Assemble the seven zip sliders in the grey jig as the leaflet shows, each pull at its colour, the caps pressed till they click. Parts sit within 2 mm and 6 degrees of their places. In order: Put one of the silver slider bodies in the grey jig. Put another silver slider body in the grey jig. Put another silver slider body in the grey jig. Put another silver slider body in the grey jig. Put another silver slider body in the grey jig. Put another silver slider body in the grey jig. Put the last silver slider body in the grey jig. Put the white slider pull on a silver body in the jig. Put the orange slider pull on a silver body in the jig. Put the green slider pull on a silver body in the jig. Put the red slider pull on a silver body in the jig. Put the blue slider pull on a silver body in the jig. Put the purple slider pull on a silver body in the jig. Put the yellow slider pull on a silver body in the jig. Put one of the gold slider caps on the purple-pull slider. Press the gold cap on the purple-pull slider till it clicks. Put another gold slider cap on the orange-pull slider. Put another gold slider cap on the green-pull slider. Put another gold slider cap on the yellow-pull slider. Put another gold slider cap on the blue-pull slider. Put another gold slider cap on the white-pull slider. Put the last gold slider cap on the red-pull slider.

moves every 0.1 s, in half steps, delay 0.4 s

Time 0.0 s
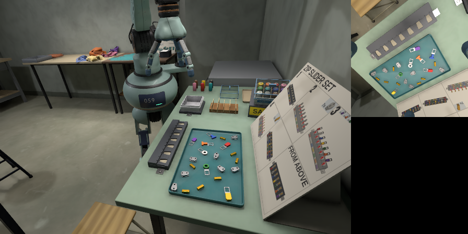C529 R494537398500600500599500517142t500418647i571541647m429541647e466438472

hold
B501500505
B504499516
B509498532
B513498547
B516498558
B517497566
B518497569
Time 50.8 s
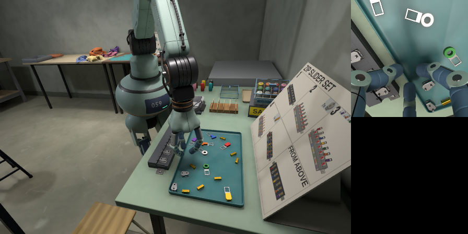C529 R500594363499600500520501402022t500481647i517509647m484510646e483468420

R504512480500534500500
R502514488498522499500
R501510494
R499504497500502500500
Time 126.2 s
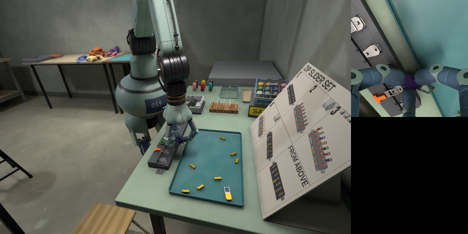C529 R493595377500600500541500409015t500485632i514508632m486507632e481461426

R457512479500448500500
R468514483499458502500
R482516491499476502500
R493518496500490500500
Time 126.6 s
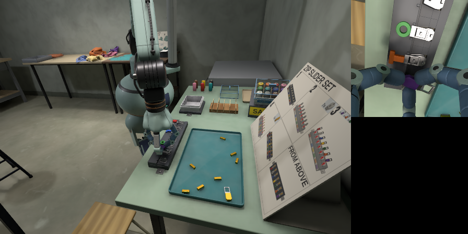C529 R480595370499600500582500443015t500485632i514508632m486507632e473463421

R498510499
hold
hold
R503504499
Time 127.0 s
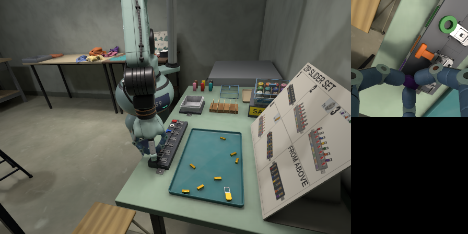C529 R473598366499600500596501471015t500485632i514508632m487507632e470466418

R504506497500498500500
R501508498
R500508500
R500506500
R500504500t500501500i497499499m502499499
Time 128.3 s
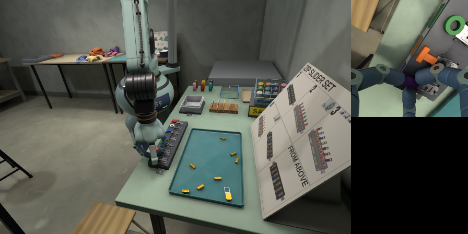C529 R473602366499600500596501473016t500484632i514508633m486508633e470468416

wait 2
R500488500t500501500i499499499m502499499
R505476498500498500500t500503499i497498498m504498498
R526472489500488500500t500501500i499499500m501499500
R551478477500474500500t500502499i497498499m503498499
R575486465500460500500t500500501i500500501m500500501
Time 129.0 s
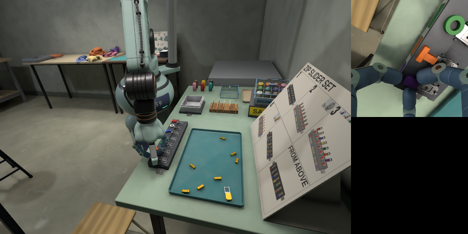C529 R473602366499600500596501473021t500481632i516510632m484509633e470468416

R592494459500452500500t500502500i498499499m503499499
R604500454500448500500t500500501i499500500m501500500
R609502449500446500500i500500501m499501501
R601504454500450500500
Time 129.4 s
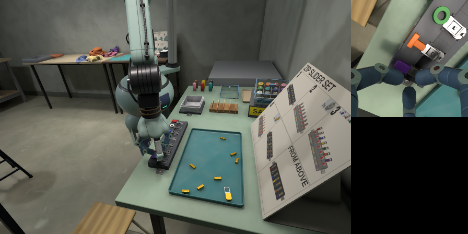C529 R478596363499600500598501483017t500483632i514508632m486508632e472466418

R586508462499458497500
R572516468499466497500
R554524475498474499500
R534528484498484499500
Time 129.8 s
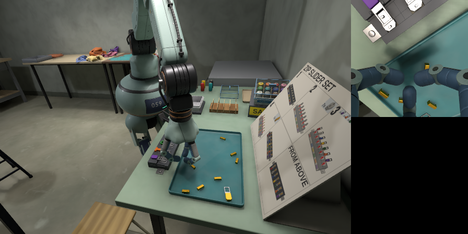C529 R497596355499600500599501516014t500484632i513508631m488507631e483475415

R518524492500492500500
R506514497
hold
R498500499498500499500
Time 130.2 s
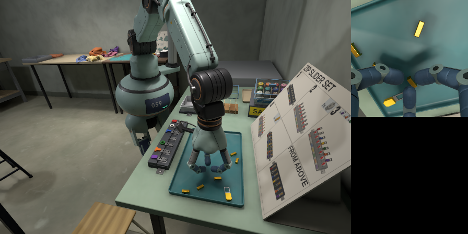C529 R515598347499600500589501545016t500484633i514508633m486508633e491486412

hold
hold
R500506500
R502512501
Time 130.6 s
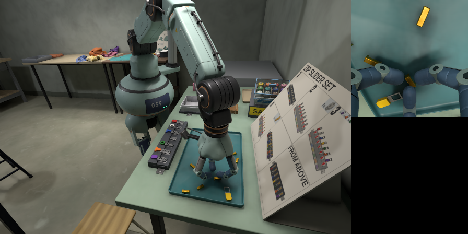C529 R519603345499600500587501550016t500484633i514508633m486508633e492490411

R502512501
R500510500
hold
R500504500
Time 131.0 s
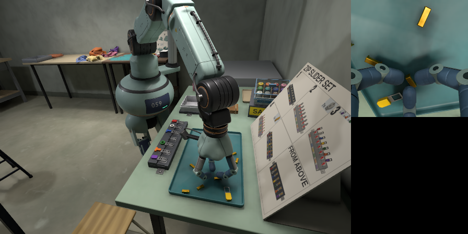C529 R518603345499600499587501550016t500484633i514508633m486508633e492490411

hold
hold
R497502501
R496500503
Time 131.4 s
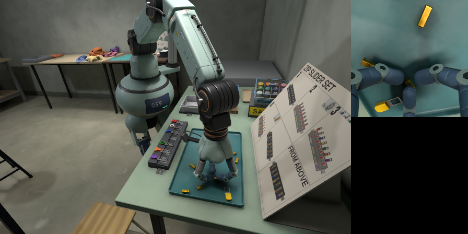C529 R519605345499600499587501550016t500484633i514508633m486508632e492491410

R494500506
R494502508
R489502512
R486500518
R485500519m500500501
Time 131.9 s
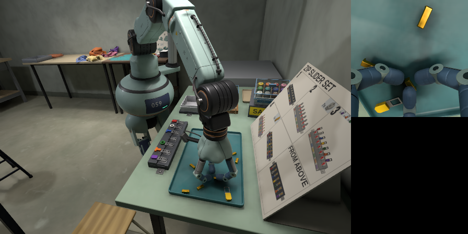C529 R518605345499600499587501550016t500484633i514508633m486508632e492491410

R482500520
R483500518
R486502518t500501500
R487502516
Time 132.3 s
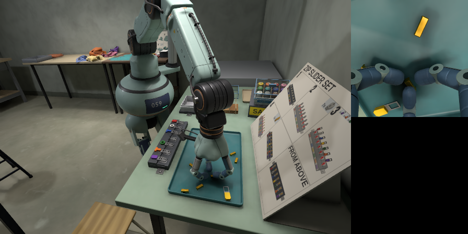C529 R517605347499600499587501550016t500484633i514508633m486508632e491488411

R489502512
Rm500501501
hold
R500502500
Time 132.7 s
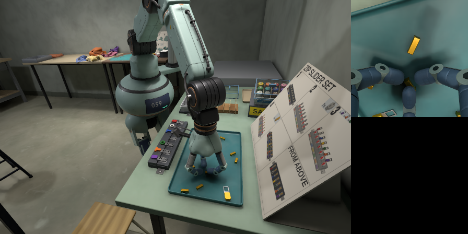C529 R513605352499600499587501550016t500484633i514508633m486508633e490484413

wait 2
R499502502
hold
R495502504
R494502506
R494500508
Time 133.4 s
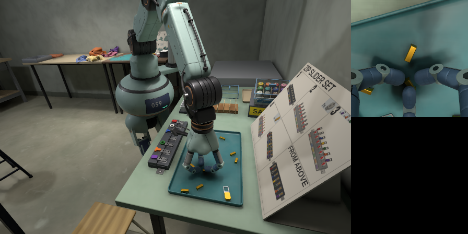C529 R511605353499600499587501550016t500484633i514508633m486508633e489483413

R493500510
R494498506
R497496501501498498500
R501488498501494498500
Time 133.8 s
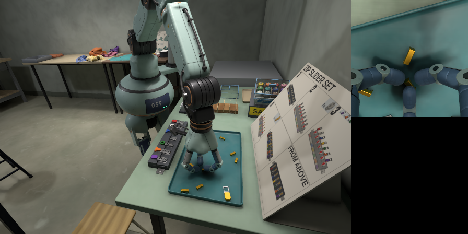C529 R511605354499600499587501550015t500484633i514508633m486508632e489482413

R505482498500488500500m500500499
R510486498500470500500
R514494496500454500500
R516498495500448500500
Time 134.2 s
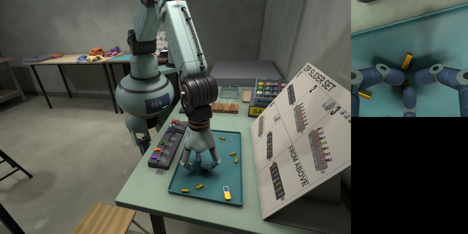C529 R510605356499600499587501550016t500484633i514508633m486508633e488480414

R516500495500450500500
R513504498500462500500
R508508498500474500500
R504506497500486500500
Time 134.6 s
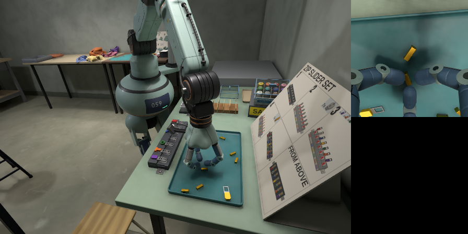C529 R511602355500600500574500568016t500484633i514508633m486508632e489479415

hold
hold
R503492495500510500500t500496500i504502500m497502500
R507486488500520500500
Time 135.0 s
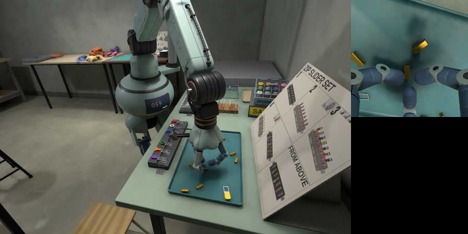C529 R514602354500600500551501586016t500484633i514508633m486508632e490481414

R510486478500532500500t500496500
R512490468500546500500
R517494455500560500500m499500500
R521498448500570500500
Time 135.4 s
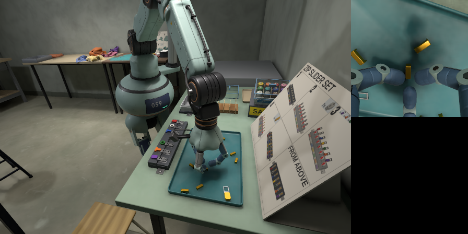C529 R514602354500600500552500586017t500484633i514508633m486509632e490481414

R521502448500574500500
R519504451498568499500
R517506459497558501500
R512508468500548500500
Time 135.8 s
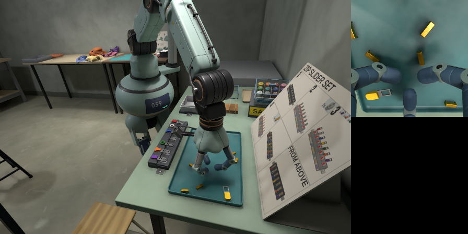C529 R517600348500600500573500569024t500480633i517510633m483510632e491486412

R510512476500534500500
R506516485498520499500
R504510493498510499500
hold
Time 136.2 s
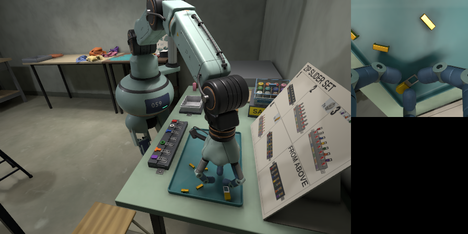C529 R521600337499600500597501523024t500480633i517510633m483510632e492497408

R500500500
hold
R500502500
R500506500
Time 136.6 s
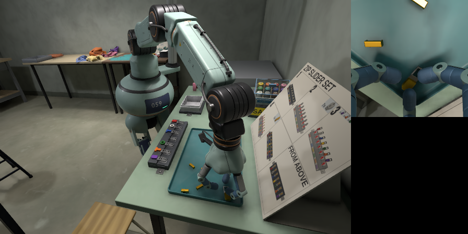C529 R523603333499600500600501500024t500480633i517510633m483510632e493504406

R499512502
R499514502
R500510500
R500506500
R500504500
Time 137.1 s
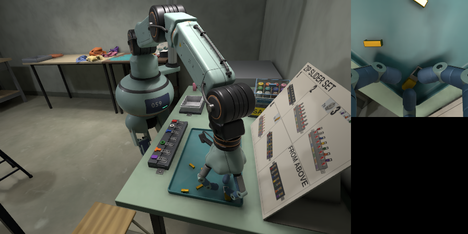C529 R523603333500600500600500500024t500480633i517510633m483510632e493505406

hold
hold
hold
R499502502m499500501
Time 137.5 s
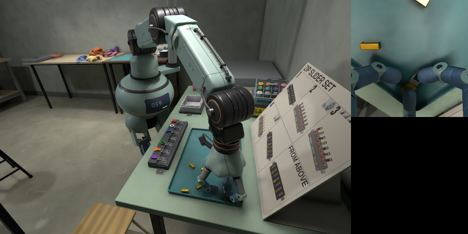C529 R523605333500600500600500500024t500480633i517510633m483510632e493506406

R498500508
R496500516m499501502
R497502523
R495502527
R494502528
R494502528
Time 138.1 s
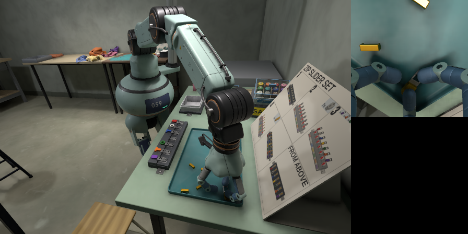C529 R523606334500600500600500500024t500480633i517510633m483509632e493505406

R496502525
R497502519
R498502512
hold
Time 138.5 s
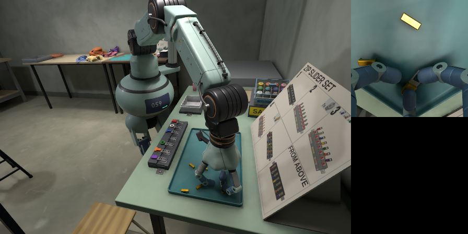C529 R522605339500600499600500500024t500480633i517510633m483510632e493498408

R500502500
hold
hold
hold
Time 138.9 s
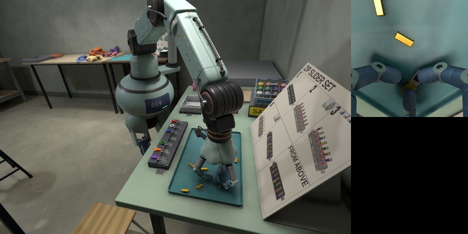C529 R521605343500600499600500500024t500480633i517510633m483510633e493493410

R499502502
R499502506
R499502511
R497502514
R497502514m499501502
R498500508
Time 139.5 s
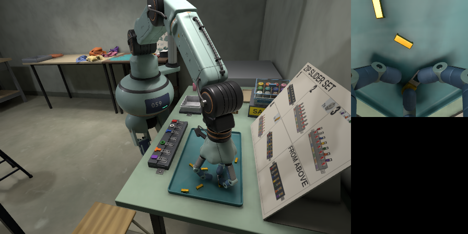C529 R521605344500600500600500500024t500480633i517510633m483510632e493493410

R499496502
R501490498500504500500m499501501
R502486496500508500500
R504488493500522500500m500500499
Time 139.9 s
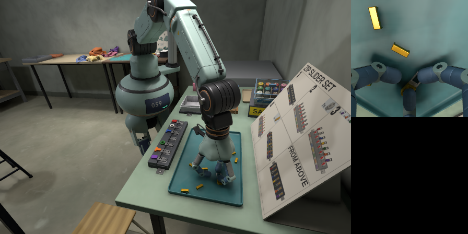C529 R520605347500600499600500500024t500480633i517510633m483510633e493491411

R504492488500538500500
R506496485500550500500m501499499
R506498485500554500500
R506500485500548500500
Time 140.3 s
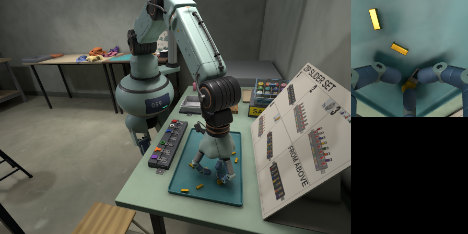C529 R520604346500600500600500497025t500480633i517510633m482511634e493489411

R504504488500540500500
R503506490500530500500
R503506495500520500500
R501506498500510500500
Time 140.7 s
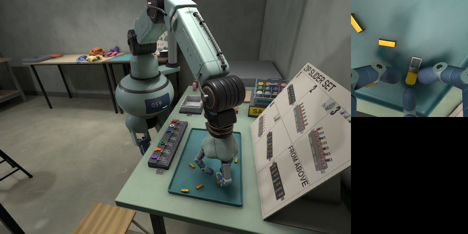C529 R522602344500600500593500463025t500480633i517510633m482510633e493491410

hold
hold
hold
R501508498
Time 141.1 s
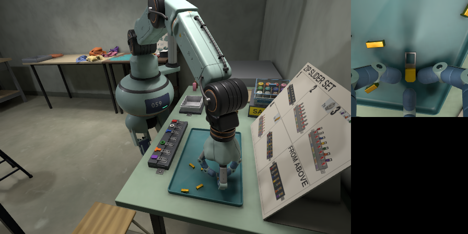C529 R522603342499600500581500442024t500480633i517510633m483510633e493495409

R502514496500498500500
R502518496
R501516498t500505500i496498500m505497500
R500510500
R500504500i496498500m505497500
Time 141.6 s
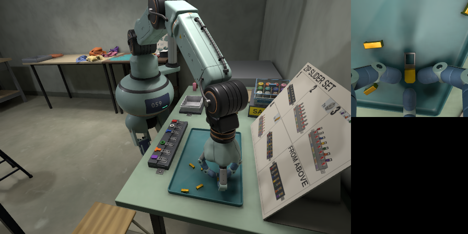C529 R523605341499600500581500441024t500480633i517510633m483510633e494495409

Rt500504500i496497500m504497500
Rt500500499i499499499m501499499
Rt500502498i496498497m503498497
hold
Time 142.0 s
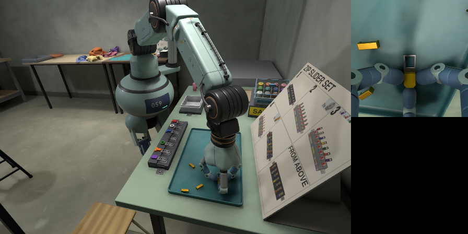C529 R523607341500600500581500442018t500483633i515509633m486508633e494498408

Ri497498498m503499498
R498498499
R497490501
R496480503500504500500
R490468515500512500500t500501499i498498499m501499500
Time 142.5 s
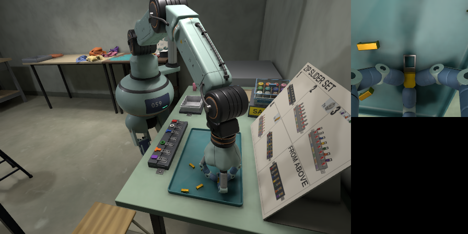C529 R523607341500600500581500442015t500484632i514508632m488507632e494498408

R480460528500524500500
R464458546500542500500
R450466564500558500500
R436476581500574500500
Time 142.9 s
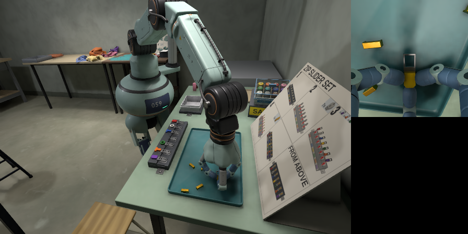C529 R522604342500600500580500440015t500484632i514508632m488507632e493496409

R428488593502586501500t500502499i498497498
R422494599502592501500m502499499
R422498599502594501500
R426500596502590501500
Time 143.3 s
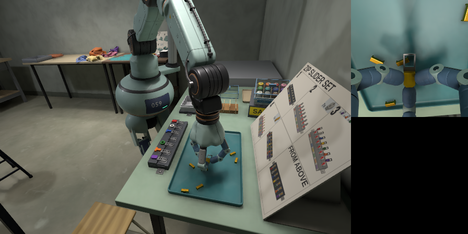C529 R513596353500600499554499416015t500484632i514508632m488507632e490480415

R431502588502584501500
R442504575502572501500
R450506564502562501500
R458510553502552501500
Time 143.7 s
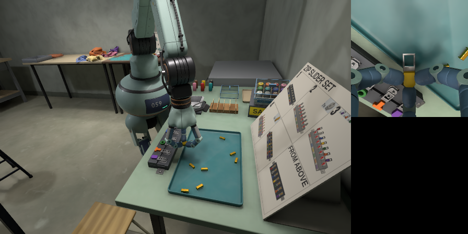C529 R499595372500600499496499400015t500484632i514508632m488506632e482464423

R467514541502540501500
R482516525500522500500
R494516508499510502500
R499512502
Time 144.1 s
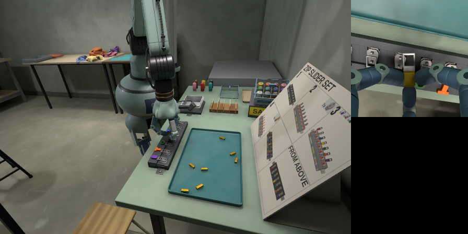C529 R484596390500600500439500421015t500484632i514508632m488506632e477456429

R500504500502500501500
hold
R500500500
hold
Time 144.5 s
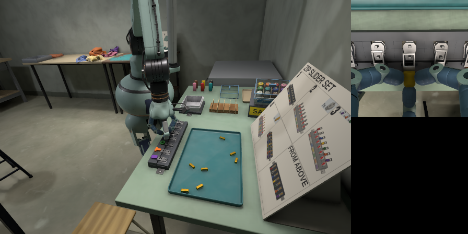C529 R481600395499600499427499431015t500484632i514508632m488506632e476456429

R498504499
R498506499
R498508499
R500508500
R500506500
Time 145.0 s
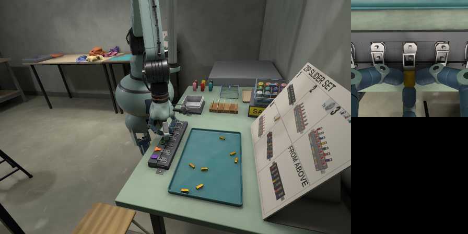C529 R481600395499600500427500431015t500484632i514508632m488506632e476457428

R500504500m500499500
Rt500501500i499499500m500499500
Rt500499500i501501500m499501500
Rt500497500i503502500m498502500
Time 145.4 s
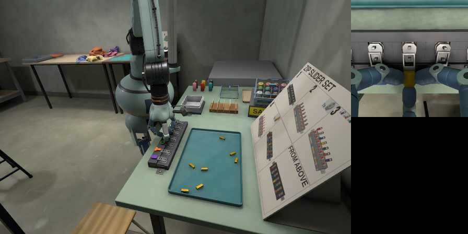C529 R480601395499600500428500431015t500484632i514508632m488506632e476458427

hold
Rm497502500
hold
Rm498501500
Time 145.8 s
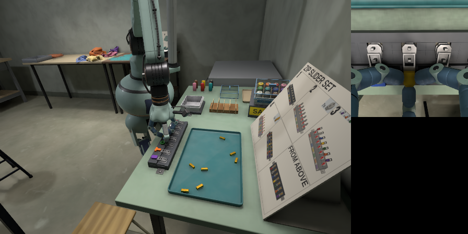C529 R481602395499600500428500431015t500483632i514508632m488506632e476458426

hold
hold
R500488500t500501500i499499500m501499500
R503476499500498500500t500503499i497498498m504498498
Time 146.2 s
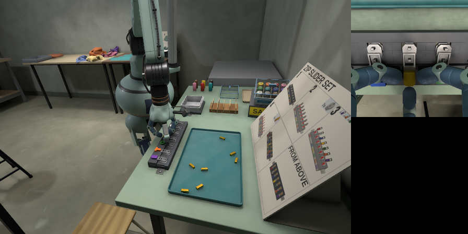C529 R481602395499600500428500431022t500481632i517510632m485509632e476458427

R516474500500478500500t500501500i499500500m501500500
R532482499500454500500t500503499i497498498m503498498
R549486497500432500500t500500501i500500501m500500501
R559490495501416498500t500502499i497499499m503498499
R568496496501404498500t500501501i499500502m499501502
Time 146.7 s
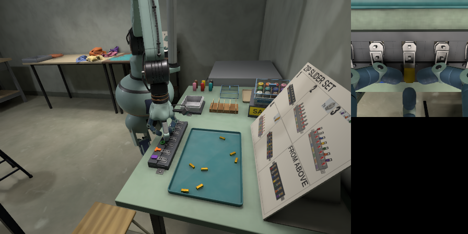C529 R481599395499600500428500431020t500482632i516509632m485508632e476456428

R577498496501394498500t500501499i498499499m502499499
R579498497500392500500t500499501i501500501m499501501
R577500496500392500500t500500501m499501501
R580502495501390498500t500500501i501500501
